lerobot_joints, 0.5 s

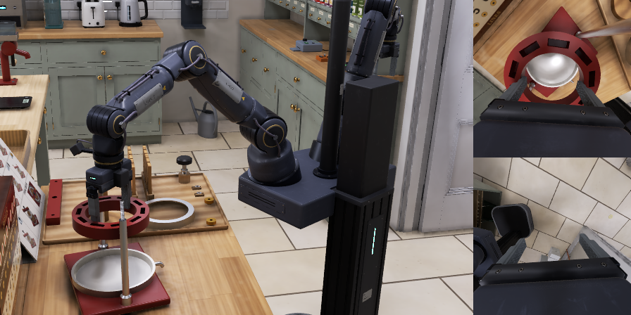R joints 51 -5 -13 90 -10 76 -63, 182 -566 1167, 0 0 -100, 0 -100 0, 110. L joints 74 29 -36 62 22 74 -87, 22 742 1054, 0 0 -100, 32 -95 0, 101. Torso joints 590. Base. Camera -1135 1437 1704, 68 -64 -36, -68 -73 3
{"right_j1.pos": 50.7, "right_j2.pos": -4.5, "right_j3.pos": -12.8, "right_j4.pos": 90.4, "right_j5.pos": -10.0, "right_j6.pos": 76.2, "right_j7.pos": -62.8, "right_grip.pos": 100, "left_j1.pos": 74.4, "left_j2.pos": 29.4, "left_j3.pos": -35.9, "left_j4.pos": 61.7, "left_j5.pos": 22.3, "left_j6.pos": 74.2, "left_j7.pos": -87.5, "left_grip.pos": 92, "t1.pos": 590.1, "forward.pos": 0.0, "left.pos": 0.0, "turn_left.pos": 0.0}

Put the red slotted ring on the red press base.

{"right_j1.pos": 50.7, "right_j2.pos": -4.5, "right_j3.pos": -12.9, "right_j4.pos": 90.4, "right_j5.pos": -10.0, "right_j6.pos": 76.1, "right_j7.pos": -62.8, "right_grip.pos": 100, "left_j1.pos": 76.4, "left_j2.pos": 37.9, "left_j3.pos": -32.3, "left_j4.pos": 67.1, "left_j5.pos": 25.8, "left_j6.pos": 60.9, "left_j7.pos": -89.8, "left_grip.pos": 95, "t1.pos": 590.3, "forward.pos": 0.0, "left.pos": 0.0, "turn_left.pos": 0.0}
